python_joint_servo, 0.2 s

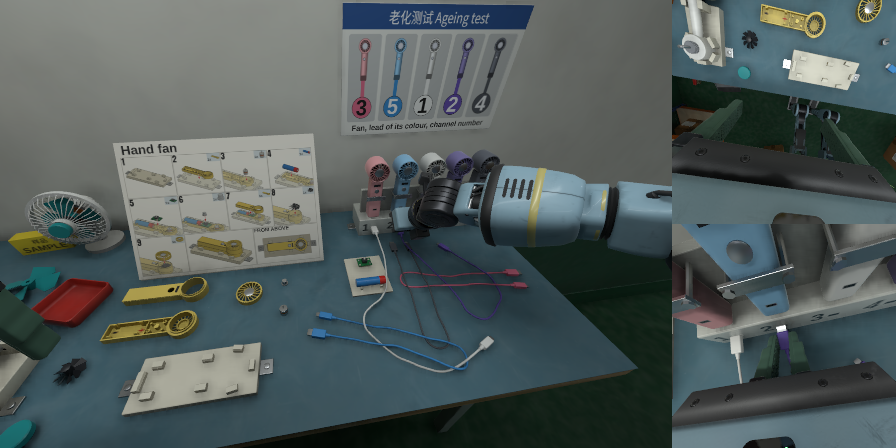R joints 129 37 -113 84 63 -46 61, 715 -233 38, 62 4 -78, 5 -100 -2, 15. L joints 151 69 -88 128 118 -106 64, 356 300 236, 0 0 -100, 0 -100 0, 110. Torso joints 338. Base. Camera 222 -9 452, 79 -8 -61, -10 -99 0
right.servo_j([2.248, 0.640, -1.978, 1.469, 1.106, -0.807, 1.070])
right.gripper.move(0.015)
left.servo_j([2.641, 1.197, -1.528, 2.241, 2.057, -1.850, 1.120])
left.gripper.move(0.110)
torso.move(0.338)
base.move(0.000, 0.000, 0.000)

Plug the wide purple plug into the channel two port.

right.servo_j([2.245, 0.635, -1.976, 1.461, 1.097, -0.802, 1.072])
right.gripper.move(0.000)
left.servo_j([2.640, 1.196, -1.529, 2.239, 2.056, -1.850, 1.119])
